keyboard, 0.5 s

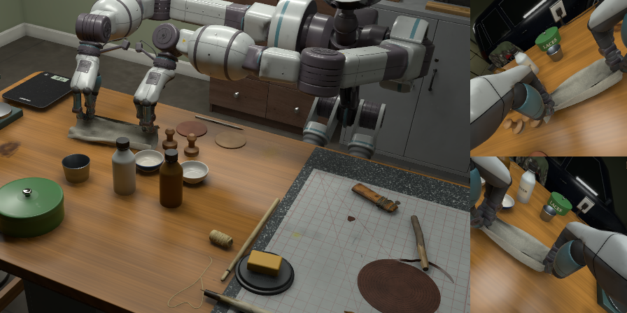R -376 871 1546, 0 100 -2, -21 -2 -98, 0, tips 16 45 154, 26 58 153, 6 64 154. L -197 871 1498, 0 100 -1, 29 1 96, 0, tips 20 -47 154, 29 -63 155, 6 -62 154. Camera 1840, 3 54 84, 100 -6 0

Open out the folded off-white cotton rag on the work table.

R> a16 r64 s5 L> a17 r62 s26 e6
